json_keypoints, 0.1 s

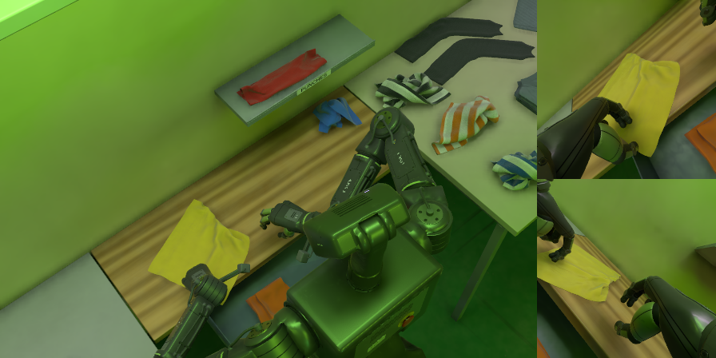R 392 -45 879, 35 13 -93, 87 32 38, 33, tips 15 23 124, 24 71 125, 7 71 125, -10 41 66, -21 39 59. L 387 187 820, -5 -2 -100, -99 11 4, 33, tips 15 -23 124, 24 -71 125, 7 -71 125, -10 -40 66, -21 -39 59. Base. Camera -325 439 2433, 46 -31 -83, -62 -78 -5
{"right": {"points": [349.7, -60.0, 990.5, 369.0, -53.2, 869.3, 415.4, -36.4, 889.3], "thumb": [14.9, 22.8, 124.4], "index": [24.2, 70.8, 125.3], "middle": [6.7, 71.2, 125.3], "ring": [-9.9, 40.6, 65.9], "little": [-21.4, 39.2, 59.4]}, "left": {"points": [392.1, 190.4, 939.6, 360.5, 190.3, 820.9, 412.9, 184.6, 818.7], "thumb": [15.3, -23.2, 124.5], "index": [23.8, -70.7, 124.9], "middle": [6.8, -71.1, 125.0], "ring": [-10.1, -40.1, 65.8], "little": [-21.0, -39.4, 59.4]}, "base": [0.0, 0.0, 0.000]}

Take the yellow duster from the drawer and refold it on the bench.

{"right": {"points": [330.3, -43.9, 982.8, 353.4, -35.4, 861.5, 404.4, -16.9, 887.5], "thumb": [15.0, 19.1, 124.4], "index": [24.2, 74.1, 125.2], "middle": [6.6, 74.5, 125.2], "ring": [-9.9, 40.6, 66.1], "little": [-21.2, 39.2, 59.5]}, "left": {"points": [392.7, 207.7, 965.5, 359.2, 196.2, 846.8, 420.5, 189.8, 846.1], "thumb": [15.3, -19.5, 124.4], "index": [23.8, -75.5, 124.9], "middle": [7.1, -75.8, 124.9], "ring": [-10.2, -40.0, 65.4], "little": [-21.3, -39.7, 58.9]}, "base": [0.1, 0.0, 0.000]}
